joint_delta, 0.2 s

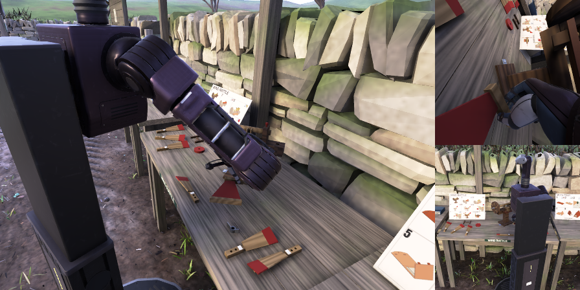R joints 30 42 -71 104 8 -58 26, 445 -143 76, 17 -38 -91, 78 61 -11, 13, tips 13 27 104, 20 53 105, 5 52 105, -8 34 49, -18 34 44. Torso joints 810. Base. Camera -223 -581 617, 69 57 -44, 65 -76 3

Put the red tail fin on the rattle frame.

R543502495496669470442487t501521492i498490496m500491496r500501499l500501498 B500500500
